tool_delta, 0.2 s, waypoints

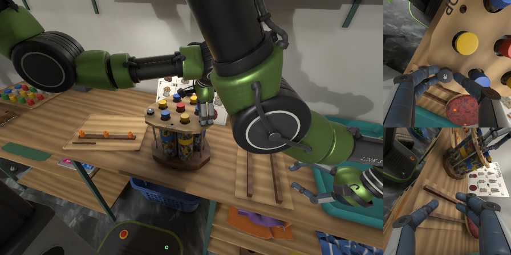R 302 426 290, -62 54 58, -3 -75 66, 32, tips 0 -25 145, 12 24 147, -12 24 147. L 41 367 487, 1 100 -1, -23 1 97, 25, tips 0 20 143, 12 -23 146, -12 -22 146. Base. Camera 604, 0 64 77, 100 0 0

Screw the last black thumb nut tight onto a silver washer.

R500500500500500500499t500500500i500500500m500500500 L501500499499501468500t500500502i500498501m500502501 B500500500
